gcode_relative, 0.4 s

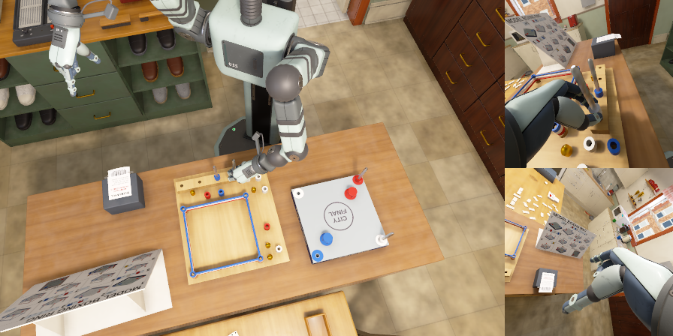R 519 -217 534, 0 0 -100, 100 0 0, 61, tips 13 -11 103, 13 89 104, 5 36 63, -8 34 55. L 436 92 77, -23 -48 -85, -90 44 0, 15, tips 13 -25 104, 20 -52 106, 6 -52 104, -9 -34 49. Base. Camera 829 333 1137, -37 -16 -92, -38 92 -1

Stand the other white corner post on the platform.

T1 G91 G1 X0.0 Y0.0 Z0.0 A0.0 B0.0 C0.0 S61.1
T2 G91 G1 X-1.3 Y10.9 Z44.9 A0.0 B0.0 C0.0 S0.3
T2 M100 (ring) 0.3 -1.0 -1.7
